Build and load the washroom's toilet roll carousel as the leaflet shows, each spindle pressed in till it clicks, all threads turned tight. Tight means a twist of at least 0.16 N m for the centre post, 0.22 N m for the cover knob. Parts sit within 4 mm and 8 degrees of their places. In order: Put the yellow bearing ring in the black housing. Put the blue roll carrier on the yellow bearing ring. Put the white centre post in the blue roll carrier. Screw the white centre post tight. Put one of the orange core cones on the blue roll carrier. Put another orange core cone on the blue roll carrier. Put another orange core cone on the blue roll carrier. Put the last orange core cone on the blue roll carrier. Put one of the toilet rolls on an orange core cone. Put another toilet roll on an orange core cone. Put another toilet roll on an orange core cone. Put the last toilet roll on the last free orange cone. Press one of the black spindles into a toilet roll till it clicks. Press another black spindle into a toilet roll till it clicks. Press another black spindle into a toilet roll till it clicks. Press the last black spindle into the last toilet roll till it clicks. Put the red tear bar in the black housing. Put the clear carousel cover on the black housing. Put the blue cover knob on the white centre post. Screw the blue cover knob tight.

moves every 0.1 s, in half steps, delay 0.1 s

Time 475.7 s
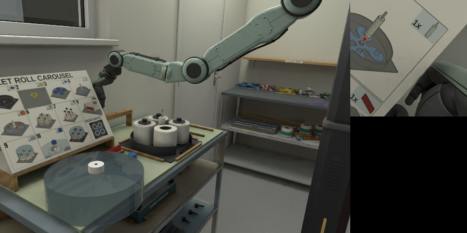C516 R415580545501600500410500544016t519532648i520581650m508553589r487549579e524527507

hold
R500514500
R501528503
R501532503
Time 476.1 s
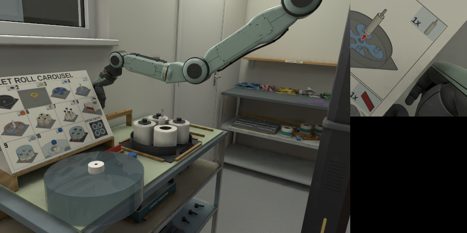C516 R415582545500600500410500544016t519532648i520581650m508553589r487549579e525527507

R500528500
R500518500
hold
hold
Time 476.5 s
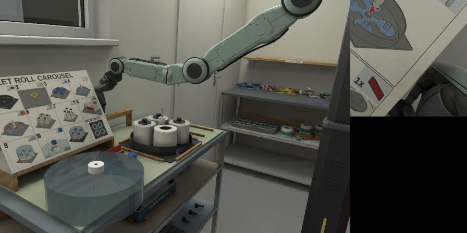C516 R415586546500600500410500544017t519531648i520581650m508553589r487549579e525527507

Rt500501500i500499500
Rt500504500i500496500
Rt500499500
Rt500499500i500496500
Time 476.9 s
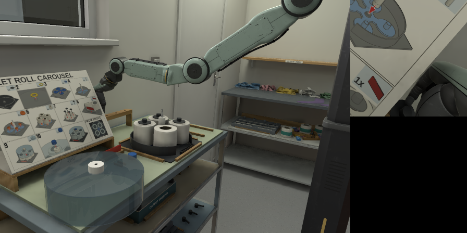C516 R414586546500600500410500544014t519533649i520580650m508553589r487549579e525527507

Ri500496500
Ri500496500
Ri500495500
R503506499i501494500
Ri501494500
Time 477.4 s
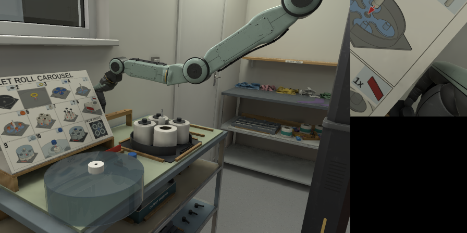C516 R414586546499600500410500544014t519531649i521576650m508553589r487549579e525527507

Rt501503500i501497499
Rt501509498i501491497m500500498r500500498
Rt501514497i502486495m500500496r500500496
Rt501513497i502486495
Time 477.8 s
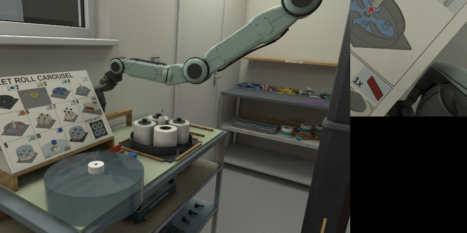C516 R414586546499600500410499544009t520534648i521572650m508553589r487549579e525527507

Rt501512497i502485495m500500496r500500497
R504500498m500500496r500500497
R503480499m500500496r500500497
R503452499m500500496r500501497
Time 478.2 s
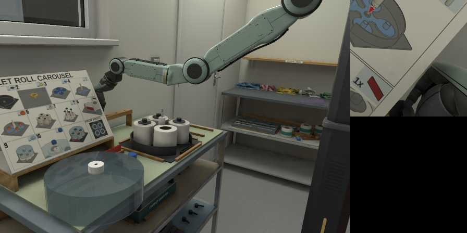C516 R414586546500600500410500544006t519537648i521572650m508553583r487549574e525527507

R503420499m500500496r500501497
R504404498t502507498i502490497r500501497
R506398497t501503499i501494498m500500497r500501497
R516406493t501504499m500501497
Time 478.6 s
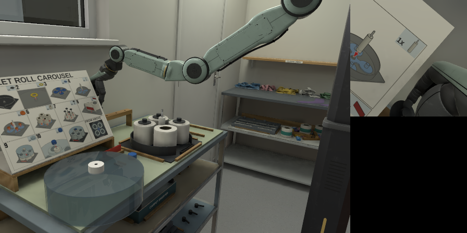C516 R415568546499600500410499544007t520536648i522571650m508553579r487550570e524526507

R539430486499498497500t501507498i501493498r500501498
R560454477t501509498i501492498
R572470472499498497500t501510498i501491497r500501499
R581478469t502511497i502489496
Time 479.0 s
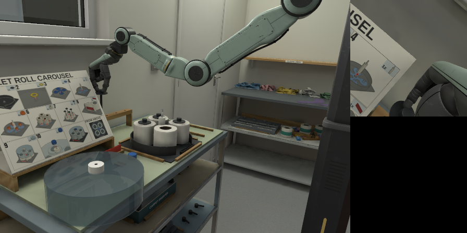C516 R425554542500600500410499543008t520535648i522570650m508554576r487551568e529533505

R587484465498496499500t502513497i502487496
R590486465i502487496
R595486465499496497500t502514497i502486496
R596486463
